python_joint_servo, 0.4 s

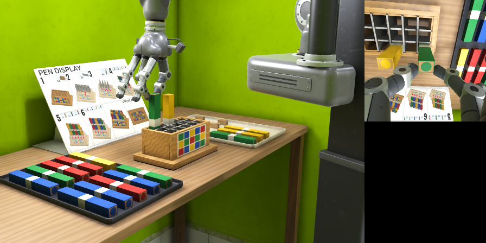R joints 6 32 43 118 -43 45 -67, 473 247 212, 3 5 -100, -37 93 4, 23, tips 0 -24 176, 30 106 171, 0 23 178, -30 105 171. Torso joints 836. Base. Camera -644 863 433, 82 -53 -24, -54 -84 0
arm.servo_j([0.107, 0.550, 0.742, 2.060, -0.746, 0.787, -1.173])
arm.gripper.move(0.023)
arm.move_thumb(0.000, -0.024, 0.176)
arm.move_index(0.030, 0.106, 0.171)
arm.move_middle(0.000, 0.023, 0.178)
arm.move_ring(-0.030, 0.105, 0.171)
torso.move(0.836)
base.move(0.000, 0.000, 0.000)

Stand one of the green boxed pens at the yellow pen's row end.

arm.servo_j([0.094, 0.570, 0.722, 2.065, -0.761, 0.751, -1.147])
arm.gripper.move(0.008)
arm.move_thumb(0.000, -0.019, 0.175)
arm.move_middle(0.000, 0.017, 0.176)
